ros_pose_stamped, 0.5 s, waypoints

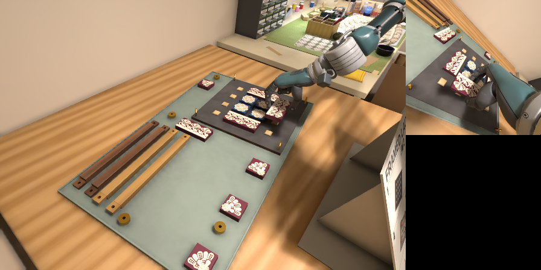R 388 -297 74, 7 -2 -100, 98 -21 7, 44, tips 15 18 124, 24 76 125, 7 76 126, -10 43 56, -22 42 51. Base. Camera 407 396 522, 23 -71 -66, -94 -34 3
pose: {position: {x: 0.3881, y: -0.2973, z: 0.0743}, orientation: {x: 0.777, y: 0.629, z: 0.020, w: 0.027}}
gripper: {position: 0.0435}
thumb: {thumb_x: 0.0145, thumb_y: 0.0177, thumb_z: 0.1244}
index: {index_x: 0.0238, index_y: 0.0761, index_z: 0.1255}
middle: {middle_x: 0.0067, middle_y: 0.0764, middle_z: 0.1255}
ring: {ring_x: -0.0101, ring_y: 0.0434, ring_z: 0.0557}
little: {little_x: -0.0218, little_y: 0.0417, little_z: 0.0510}
base: {forward: 0.0000, left: 0.0000, turn_left: 0.000}

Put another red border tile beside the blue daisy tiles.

pose: {position: {x: 0.3775, y: -0.3148, z: 0.0524}, orientation: {x: 0.777, y: 0.628, z: 0.020, w: 0.026}}
gripper: {position: 0.0290}
thumb: {thumb_x: 0.0160, thumb_y: 0.0300, thumb_z: 0.1225}
index: {index_x: 0.0236, index_y: 0.0692, index_z: 0.1247}
middle: {middle_x: 0.0065, middle_y: 0.0702, middle_z: 0.1243}
ring: {ring_x: -0.0104, ring_y: 0.0428, ring_z: 0.0558}
little: {little_x: -0.0212, little_y: 0.0412, little_z: 0.0515}
